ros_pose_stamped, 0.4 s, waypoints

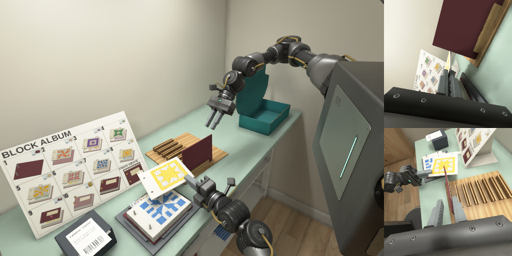R 487 -280 195, 34 63 -70, 88 -47 0, 22. L 515 -66 86, 86 -51 0, -5 -9 -100, 3. Base. Camera 299 459 620, 30 -82 -50, -95 -32 -5
right_pose: {position: {x: 0.4865, y: -0.2803, z: 0.1950}, orientation: {x: -0.793, y: -0.473, z: -0.330, w: 0.199}}
right_gripper: {position: 0.0218}
left_pose: {position: {x: 0.5152, y: -0.0661, z: 0.0856}, orientation: {x: -0.378, y: 0.596, z: -0.632, w: 0.319}}
left_gripper: {position: 0.0030}
base: {forward: 0.0000, left: 0.0000, turn_left: 0.000}

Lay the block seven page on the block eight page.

right_pose: {position: {x: 0.4863, y: -0.2814, z: 0.1953}, orientation: {x: -0.790, y: -0.475, z: -0.330, w: 0.203}}
left_pose: {position: {x: 0.5273, y: -0.0896, z: 0.0869}, orientation: {x: -0.378, y: 0.597, z: -0.632, w: 0.319}}
left_gripper: {position: 0.0003}
